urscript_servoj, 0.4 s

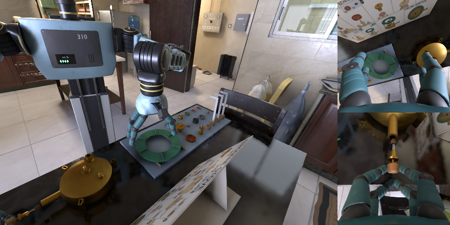R joints 60 41 -87 49 -50 62 139, 546 -230 793, 3 66 -75, 87 35 34, 19, tips 19 -18 131, 19 17 131, -19 6 131, -19 -6 131. L joints 77 37 -68 85 -102 102 -46, 537 194 1009, 0 0 -100, 0 -100 0, 112, tips 19 66 131, 19 -66 131, -19 -66 131, -19 66 131. Torso joints 726. Base. Camera 892 78 1302, -78 37 -51, 40 92 5
servoj([1.0505, 0.7084, -1.5203, 0.8610, -0.8722, 1.0776, 2.4179]) # right
rq_move(212) # right
set_thumb([0.019, -0.018, 0.131]) # right
set_index([0.019, 0.017, 0.131]) # right
set_middle([-0.019, 0.006, 0.131]) # right
set_ring([-0.019, -0.006, 0.131]) # right
servoj([1.3418, 0.6517, -1.1914, 1.4781, -1.7798, 1.7869, -0.8016]) # left
rq_move(0) # left
set_thumb([0.019, 0.066, 0.131]) # left
set_index([0.019, -0.066, 0.131]) # left
set_middle([-0.019, -0.066, 0.131]) # left
set_ring([-0.019, 0.066, 0.131]) # left
set_torso([0.726])
set_base([0.000, 0.000, 0.0000])

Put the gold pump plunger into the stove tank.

servoj([1.0495, 0.7327, -1.5265, 0.9200, -0.8794, 1.0463, 2.4515]) # right
rq_move(246) # right
set_thumb([0.019, -0.011, 0.128]) # right
set_index([0.019, 0.004, 0.126]) # right
set_middle([-0.019, -0.007, 0.125]) # right
set_ring([-0.019, 0.007, 0.125]) # right
set_base([0.000, 0.000, -0.0002])
